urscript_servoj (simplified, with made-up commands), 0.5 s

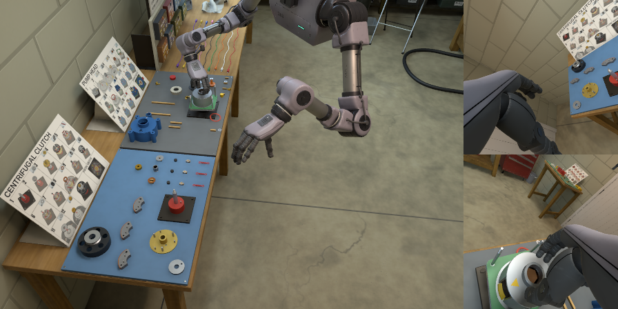R joints -15 40 113 74 -84 -76, 307 -329 128, 0 0 -100, 1 100 0, 53, tips 15 13 124, 24 80 125, 5 80 125, -11 40 66, -27 38 59. L joints 12 34 126 25 -82 1, 523 387 388, 26 20 -94, -95 24 -21, 96, tips 15 12 123, 26 -105 124, 5 -106 125, -16 -106 122, -40 -102 103. Torso joints 718. Base. Camera 1027 1052 1213, -39 -60 -70, -84 54 0
right: servoj([-0.2581, 0.7029, 1.9744, 1.3002, -1.4586, -1.3188])
right: rq_move(115)
right: set_thumb([0.015, 0.013, 0.124])
right: set_index([0.024, 0.080, 0.125])
right: set_middle([0.005, 0.080, 0.125])
right: set_ring([-0.011, 0.040, 0.066])
right: set_little([-0.027, 0.038, 0.059])
left: servoj([0.2017, 0.5982, 2.2007, 0.4394, -1.4325, 0.0244])
left: rq_move(0)
left: set_thumb([0.015, 0.012, 0.123])
left: set_index([0.026, -0.105, 0.124])
left: set_middle([0.005, -0.106, 0.125])
left: set_ring([-0.016, -0.106, 0.122])
left: set_little([-0.040, -0.102, 0.103])
set_torso([0.718])
set_base([0.000, 0.000, 0.0000])

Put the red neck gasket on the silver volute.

right: servoj([-0.2738, 0.7752, 2.0351, 1.3555, -1.4313, -1.2611])
right: set_thumb([0.016, 0.013, 0.124])
right: set_index([0.024, 0.081, 0.125])
